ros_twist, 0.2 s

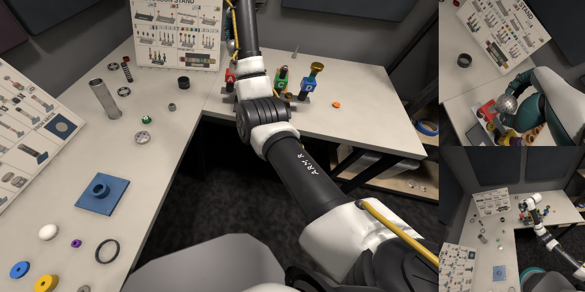R 689 -269 257, 1 0 -100, 100 0 1, 32, tips 15 21 124, 24 69 126, 6 68 126, -10 43 56, -22 41 51. Base. Head -18 48. Camera 122 -27 542, 55 -21 -81, -31 -95 3

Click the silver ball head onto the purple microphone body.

twist: {linear: {x: -0.087, y: -0.224, z: 0.010}, angular: {x: 0.00, y: -0.03, z: -0.25}}
gripper: {position: 0.018}
thumb: {thumb_x: 0.001, thumb_y: 0.005, thumb_z: 0.000}
index: {index_x: 0.000, index_y: 0.000, index_z: 0.000}
middle: {middle_x: 0.000, middle_y: 0.000, middle_z: 0.000}
ring: {ring_x: 0.000, ring_y: 0.000, ring_z: 0.000}
little: {little_x: 0.000, little_y: 0.000, little_z: 0.000}
cmd_vel: {linear: {x: 0.000, y: 0.000}, angular: {z: 0.00}}
head: {pan: 0.00, tilt: 0.00}
